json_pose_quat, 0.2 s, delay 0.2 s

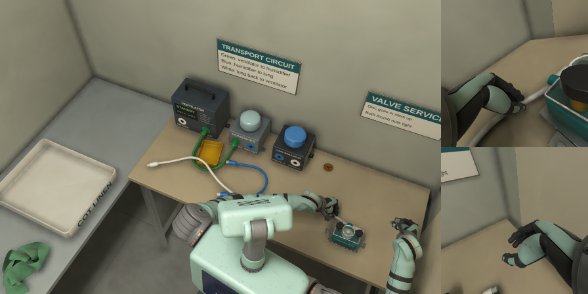R 512 -323 202, 45 61 -66, 70 -70 -17, 23, tips 13 22 104, 20 57 106, 5 57 105. L 533 -105 15, 1 -38 -93, -99 15 -8, 5, tips 14 -28 106, 22 -43 106, 5 -48 106. Base. Camera -387 -198 1569, 49 35 -80, 55 -83 -3
{"right": {"position": [0.512, -0.323, 0.202], "rotation": [0.229, -0.854, -0.315, -0.346], "gripper": 0.023, "thumb": [0.013, 0.022, 0.104], "index": [0.020, 0.057, 0.106], "middle": [0.005, 0.057, 0.105]}, "left": {"position": [0.533, -0.105, 0.015], "rotation": [0.119, 0.633, -0.749, 0.152], "gripper": 0.005, "thumb": [0.014, -0.028, 0.106], "index": [0.022, -0.043, 0.106], "middle": [0.005, -0.048, 0.106]}, "base": [0.000, 0.000, 0.000]}

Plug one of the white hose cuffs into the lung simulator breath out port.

{"right": {"thumb": [0.013, 0.022, 0.105]}, "left": {"position": [0.557, -0.117, 0.014], "rotation": [0.116, 0.661, -0.725, 0.155], "gripper": 0.000, "thumb": [0.014, -0.048, 0.099], "index": [0.018, -0.035, 0.102], "middle": [0.005, -0.041, 0.102]}}
